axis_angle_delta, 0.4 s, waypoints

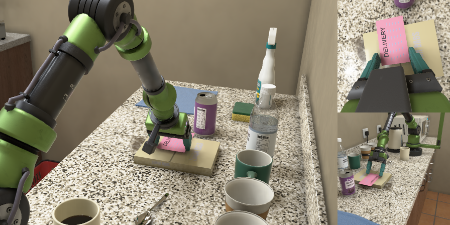R 577 -93 44, 59 0 -81, 0 -100 0, 76. Camera -321 -316 521, 89 23 -39, 27 -96 3

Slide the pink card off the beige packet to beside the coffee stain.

position: 7.1 10.3 0.2; rotation: 0.01 1.00 0.00 16.6; gripper: 7.5
